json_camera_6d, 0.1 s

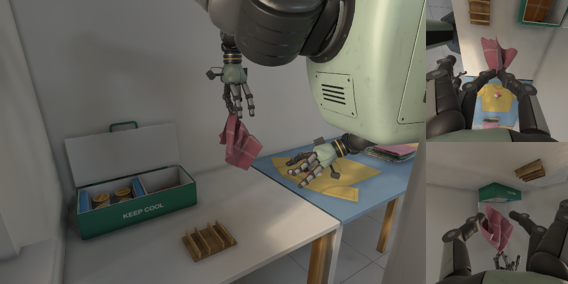R 273 86 830, -85 41 34, -21 33 -92, 44, tips 0 -32 145, 23 103 129, 0 30 147, -23 102 129. L 66 -111 808, 3 94 33, -47 -28 84, 0, tips 0 9 146, 23 -78 145, 0 -6 148, -23 -77 145. Base. Camera 573, -3 -94 -34
{"right": {"position": [0.273, 0.086, 0.830], "rotation": [0.489, 0.852, 0.188, -0.213, 0.325, -0.921], "gripper": 0.044, "thumb": [0.000, -0.032, 0.145], "index": [0.023, 0.103, 0.129], "middle": [0.000, 0.030, 0.147], "ring": [-0.023, 0.102, 0.129]}, "left": {"position": [0.066, -0.111, 0.808], "rotation": [-0.885, 0.177, -0.431, -0.465, -0.283, 0.839], "gripper": 0.000, "thumb": [0.000, 0.009, 0.146], "index": [0.023, -0.078, 0.145], "middle": [0.000, -0.006, 0.148], "ring": [-0.023, -0.077, 0.145]}, "base": [0.000, 0.000, 0.000]}

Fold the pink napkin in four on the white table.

{"right": {"position": [0.272, 0.087, 0.829], "rotation": [0.490, 0.851, 0.188, -0.213, 0.326, -0.921], "gripper": 0.045, "thumb": [0.000, -0.032, 0.145], "index": [0.023, 0.103, 0.129], "middle": [0.000, 0.031, 0.147], "ring": [-0.023, 0.102, 0.129]}, "left": {"position": [0.069, -0.113, 0.808], "rotation": [-0.885, 0.181, -0.430, -0.465, -0.284, 0.838], "gripper": 0.000, "thumb": [0.000, -0.010, 0.136], "index": [0.023, -0.078, 0.145], "middle": [0.000, 0.023, 0.131], "ring": [-0.023, -0.077, 0.145]}, "base": [0.000, 0.000, 0.000]}
